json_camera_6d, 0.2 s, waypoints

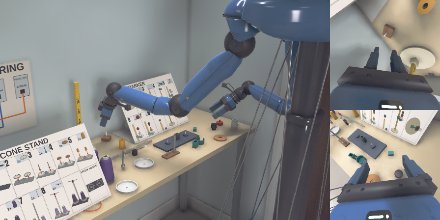R 261 13 1946, -79 58 20, -3 -36 93, 94. L -301 54 1796, -32 64 70, -15 70 -70, 35. Base. Camera 822, 1 -93 -36
{"right": {"position": [0.261, 0.013, 1.946], "rotation": [-0.613, -0.732, -0.299, -0.030, -0.356, 0.934], "gripper": 0.094}, "left": {"position": [-0.301, 0.054, 1.796], "rotation": [0.934, 0.334, 0.128, -0.152, 0.696, -0.702], "gripper": 0.035}, "base": [0.000, 0.000, 0.000]}

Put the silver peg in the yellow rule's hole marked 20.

{"right": {"position": [0.261, 0.013, 1.946], "rotation": [-0.612, -0.732, -0.299, -0.031, -0.356, 0.934], "gripper": 0.094}, "left": {"position": [-0.300, 0.055, 1.812], "rotation": [0.877, 0.479, -0.039, -0.350, 0.580, -0.736], "gripper": 0.035}, "base": [0.000, 0.000, 0.000]}
